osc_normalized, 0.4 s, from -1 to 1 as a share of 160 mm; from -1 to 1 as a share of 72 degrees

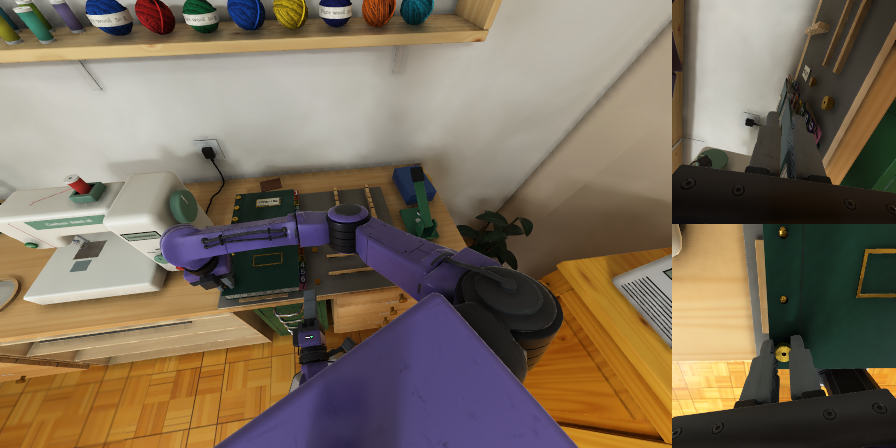R 471 102 825, 0 0 -100, -24 -97 0, 16. L 318 -82 827, 91 -41 0, -4 -9 -99, 13. Base. Head -31 54. Camera 113 -38 1424, 50 -31 -81, -52 -85 0

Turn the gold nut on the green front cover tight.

[0.000, 0.000, 0.000, 0.001, -0.001, -0.664, 0.80, 0.000, 0.000, 0.000, 0.000, 0.000, 0.000, 0.72, 0.000, 0.000, 0.000, 0.000, 0.000]
